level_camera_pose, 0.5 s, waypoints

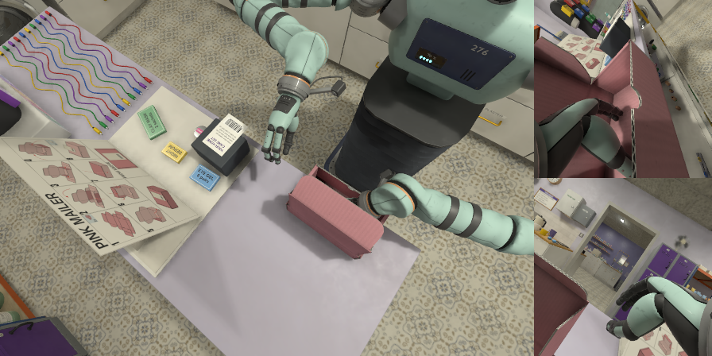R -15 502 225, -10 81 -58, -52 -54 -66, 27, tips 13 20 104, 18 59 106, 3 59 105. L 127 728 140, -3 99 -14, 100 2 -7, 81, tips 13 8 102, 18 -89 104, 3 -89 105. Base. Camera 1591, -8 94 33, 100 9 0
R496625306490581442448446434027t500500500i500500500m500500500 L532682285497599486600502493081t500500500i500500500m500500500 B500500500

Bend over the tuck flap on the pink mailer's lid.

R508626297490580441448445435027 L532684285497599486600502494081t503498500m499502501
